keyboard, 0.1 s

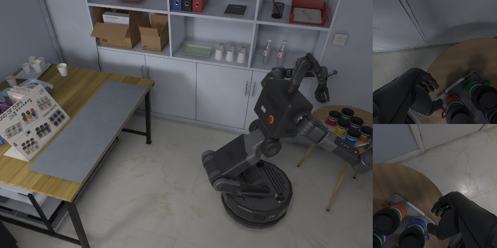R 1129 1341 1333, -10 63 77, 27 76 -59, 26, tips 15 26 124, 21 67 125, 4 67 125, -13 68 122, -28 70 109. L 1014 1344 1764, 29 64 -71, 6 -75 -65, 26, tips 15 -26 124, 21 -67 125, 4 -67 125, -12 -68 122, -28 -70 109. Base. Camera 2094, -1 66 75, 100 1 0

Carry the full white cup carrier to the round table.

R> a4 r6 s3 L> a5 r6
